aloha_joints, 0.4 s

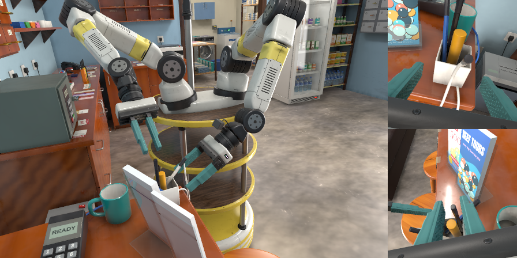R joints -80 -46 -101 137 47 -17 72, 547 -336 965, 75 14 -64, 18 -98 0, 26. L joints -6 58 17 109 96 31 16, 544 -249 845, 6 -85 -53, -100 -8 0, 92. Camera 1155 -403 1270, -88 27 -40, 32 95 -5
[-0.105, 1.006, 0.304, 1.905, 1.671, 0.549, 0.272, 0.84, -1.401, -0.800, -1.762, 2.393, 0.822, -0.292, 1.261, 0.24]

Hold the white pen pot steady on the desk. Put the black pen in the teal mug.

[-0.120, 1.035, 0.308, 1.879, 1.690, 0.539, 0.259, 0.84, -1.434, -0.847, -1.786, 2.387, 0.796, -0.331, 1.256, 0.24]
